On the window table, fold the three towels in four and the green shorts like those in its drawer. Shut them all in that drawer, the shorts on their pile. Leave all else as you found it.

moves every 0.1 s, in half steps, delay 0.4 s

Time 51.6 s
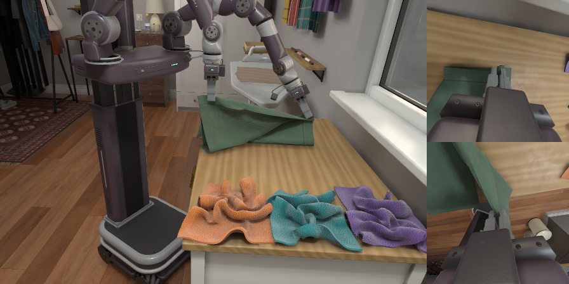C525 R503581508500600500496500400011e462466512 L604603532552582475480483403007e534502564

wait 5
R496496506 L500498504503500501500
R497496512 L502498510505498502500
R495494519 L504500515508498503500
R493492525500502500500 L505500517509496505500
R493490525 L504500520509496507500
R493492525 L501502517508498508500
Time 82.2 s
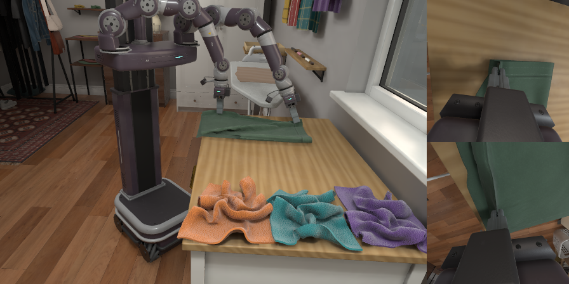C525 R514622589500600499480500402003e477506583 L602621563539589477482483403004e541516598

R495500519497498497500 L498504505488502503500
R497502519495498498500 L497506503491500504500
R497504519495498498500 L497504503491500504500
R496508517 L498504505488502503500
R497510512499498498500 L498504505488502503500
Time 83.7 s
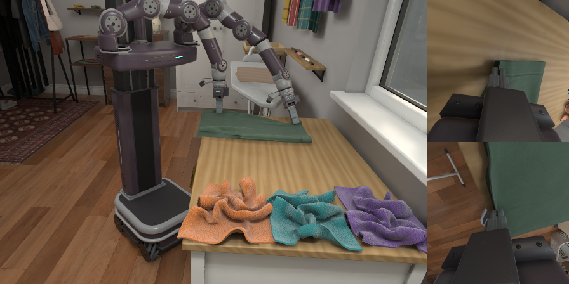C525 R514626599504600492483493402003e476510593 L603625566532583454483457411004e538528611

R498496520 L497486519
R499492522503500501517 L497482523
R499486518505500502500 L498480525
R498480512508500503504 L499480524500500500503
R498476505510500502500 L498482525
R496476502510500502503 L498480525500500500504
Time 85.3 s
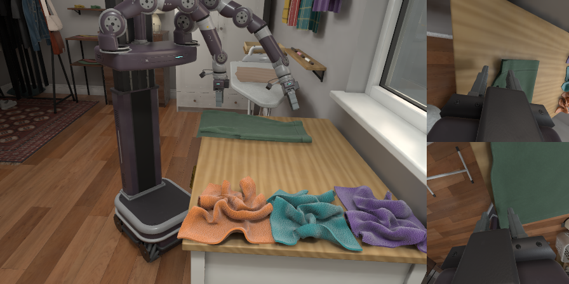C525 R514616600503600503483503401042e474500590 L604611578532583454483457411042e538514619

R498486490 L498482505
R497490493 L497486503
R498494496
hold
Re506494499
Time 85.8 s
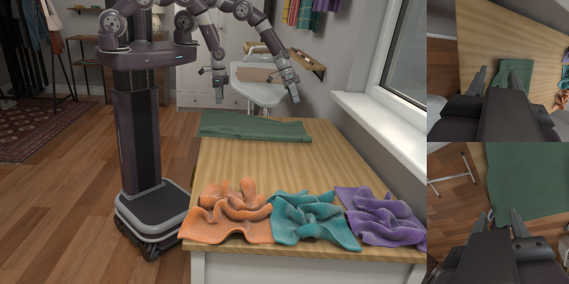C525 R514610596508600506484507402050e472494585 L604604581531583454483457411049e537507620

R497498499502500499500
hold
hold
R499498478498504496500 L487498486501502497503
R502498454498506494500 L476498469503508497500
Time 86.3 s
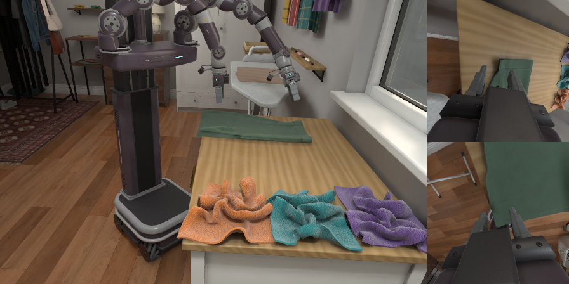C525 R514609595508600506484507402050e472493585 L604602581531583454483457411049e537506621

R505498426497510493500 L467500453505512496500
R509498409496512491503 L460502443506514493500
R508498403496514491500 L456502438506516493500
R508498403495514489500 L457502440505518496500
R508498403495514489500 L457502440505516496500
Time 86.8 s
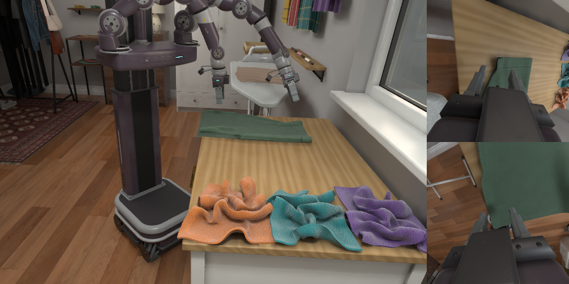C525 R515609590510599506481508402050e472492582 L602602578531583454480458411052e535506619

R508498403495514489500 L455504441507516495503
R508496401495514489500 L457502440506518493500
R508496401495514489503 L456500438506518493500
R509496400495514489500 L456500438505516496500
R508498401496514491500 L457502440505516496500
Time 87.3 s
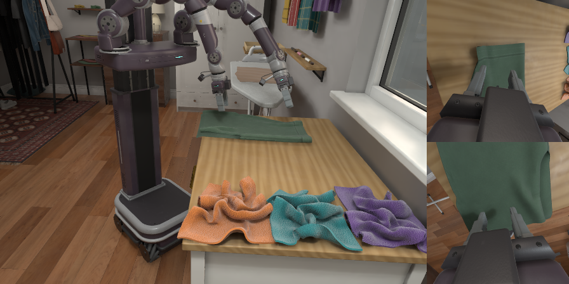C525 R518609565519598501470507405053e472492567 L591604562529584454465465413052e530505609

R508498401496514491500 L458502442506516493500
R508498401495516489504 L457502440506516493500
R508496401495516489500 L457502440504516494503
R506496402495514489500 L457502440505516496500
R508496401495514489500 L457502440507518495500
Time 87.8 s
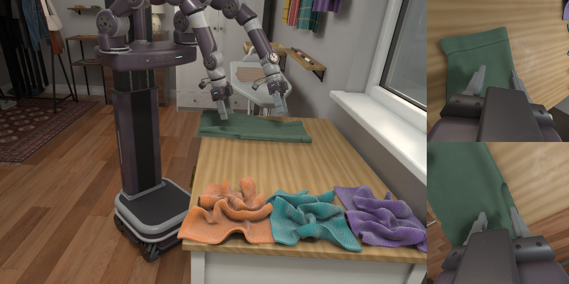C525 R520609538528596495459508409053e469494551 L579605545526585455450472418055e525505599

R508496403495514489500 L457502440506518493500
R507498404495514489500 L457502440504516494500
R507496405495514489503 L458502442505516496500
R507496414496512491500 L462500447505514496503
R505496426497510493500 L468500455505512496500
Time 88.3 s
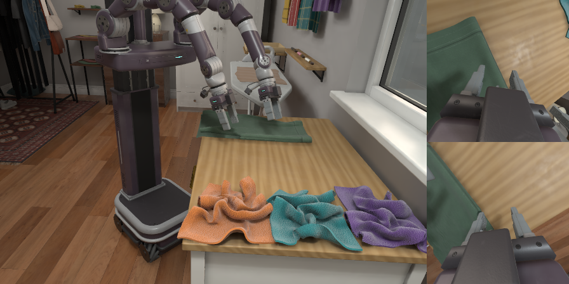C525 R523608511536593488447509416057e465499538 L568606529524586456436480426058e520505588

R504496444497508493500 L474500465503510497500
R504496463498506494500 L482500477501508497500
R500498485 L492498491
R498496496
hold
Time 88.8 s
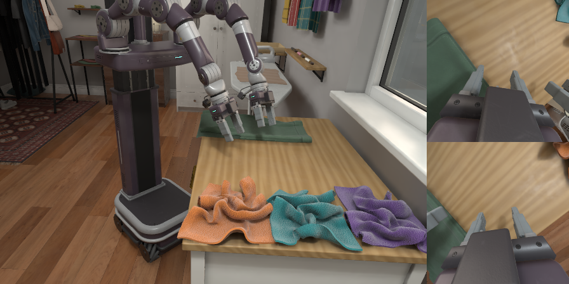C525 R525608486542589481439512422060e462507527 L557607513522588457426487435061e517505577

hold
hold
hold
R499498503
R500498504
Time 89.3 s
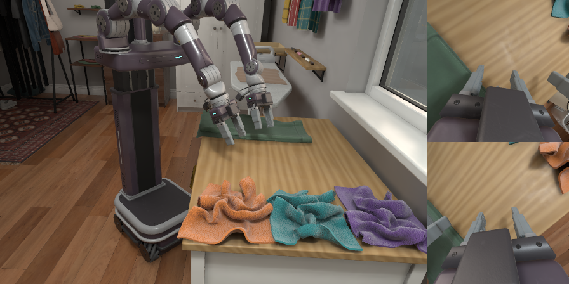C525 R526608481543588479437512423060e461509525 L555608510521588457423488437061e515506574

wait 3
B501499503
B503495511
B507490522
B511485534
B515480545
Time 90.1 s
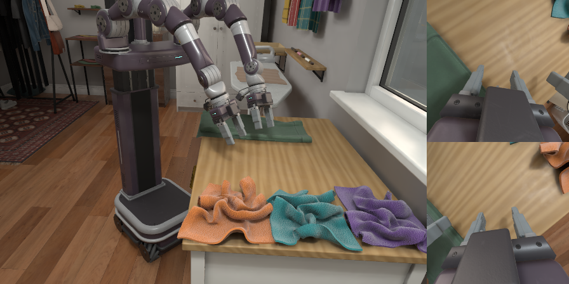C525 R526608481543588479437512423060e461509525 L555608510521588457423488437061e515506574

B518476554
B521473562
B524470568
B525468573
B526468576
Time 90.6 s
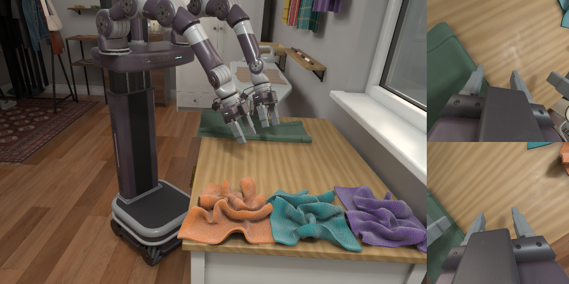C525 R538608485545588483445512417060e469510522 L563607516526587459430488430061e518506576

B526468577
B526468575
B525469572
L497498503 B523471567
B520474561
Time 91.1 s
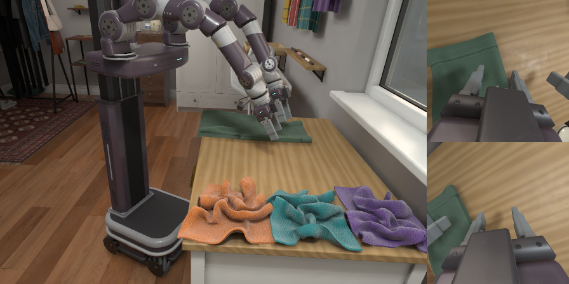C525 R566608497548588496468512406060e490510515 L582608534535588467451488414061e523506580

B517477553
B514481543
B510486532
B507491520
B503496509
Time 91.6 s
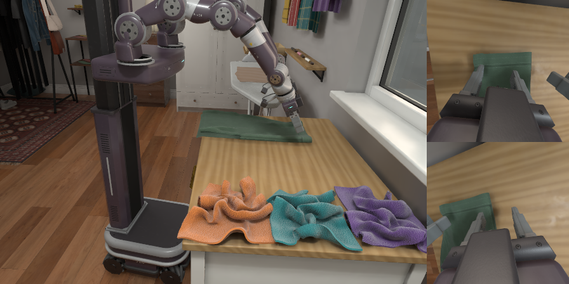C525 R590608517547588508494512401060e512509514 L597608557543588478475488404061e527506586

hold
hold
hold
hold
hold
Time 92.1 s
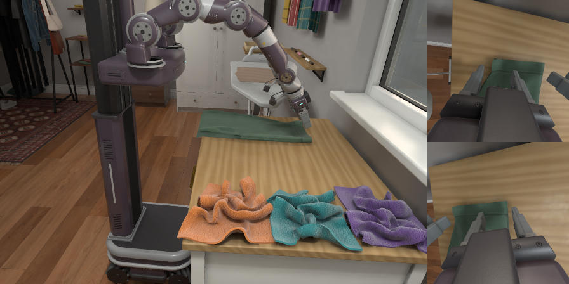C525 R599608527546588513505512401060e521509516 L600608567545588483486488402061e528506589

hold
hold
hold
R501506497500500500497 L500506500500500500497
R505516496500500500495 L506516499500500500495
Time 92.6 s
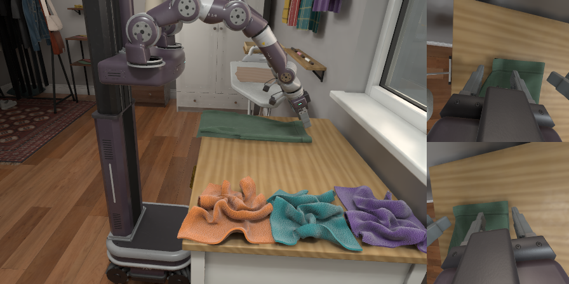C525 R598608527546588513505512401060e521509516 L600608568545588482486488402061e528506589

R510524493 L511524500
R514528492499502498497 L513530499500500500496
R512532493 L514532498
R508534492 L511532500
R507532495 L506532499
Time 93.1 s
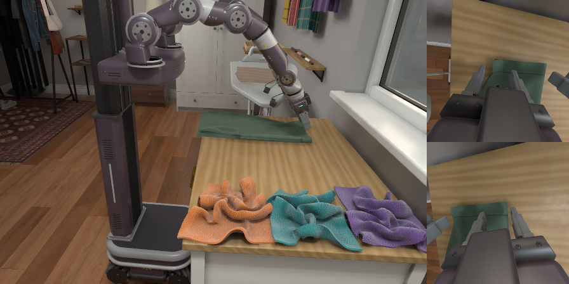C525 R599611527546588513505512401055e521512516 L601610568545588482486488402056e528508589

R503534497 L504532500
R504530498 L502532499
R500526500 L500526500
R498520501 L498518501
R497512499 L498512501
